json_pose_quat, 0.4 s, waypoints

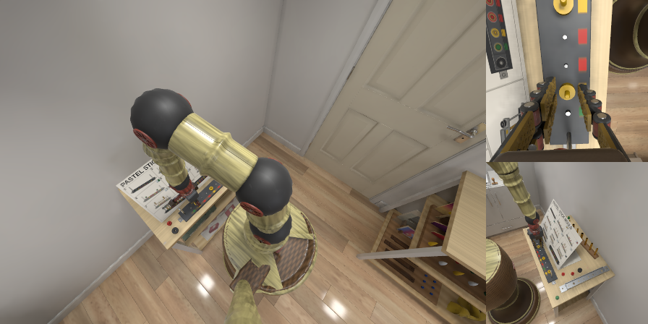R 402 93 835, -1 0 -100, -100 -1 1, 31. Base. Camera 21 143 1753, 33 -38 -86, -75 -67 0
{"arm": {"position": [0.402, 0.093, 0.835], "rotation": [0.004, 0.711, -0.703, -0.002], "gripper": 0.031}, "base": [0.000, 0.000, 0.000]}

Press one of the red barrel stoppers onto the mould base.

{"arm": {"position": [0.402, 0.094, 0.846], "gripper": 0.033}}
